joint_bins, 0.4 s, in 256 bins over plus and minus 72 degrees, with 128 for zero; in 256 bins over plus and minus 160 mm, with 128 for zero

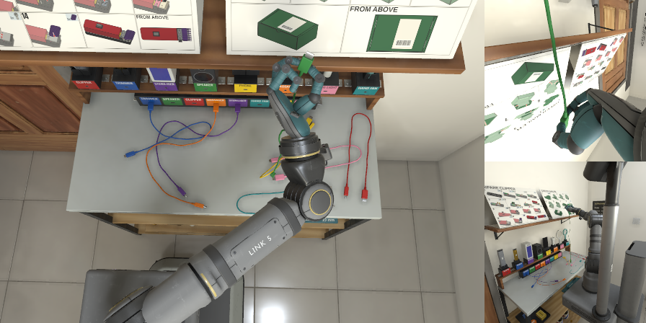R joints 70 11 18 87 -62 -71 -40, 484 -304 637, 73 -41 55, 48 88 1, 6, tips 14 26 91, 15 51 92, 6 37 54. Torso joints 578. Base. Camera 166 -216 1145, 29 1 -96, 3 -100 0

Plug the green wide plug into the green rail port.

127 136 131 105 125 130 135 0 128 128 128 128 128 128 128 128 128 129 128 128 128
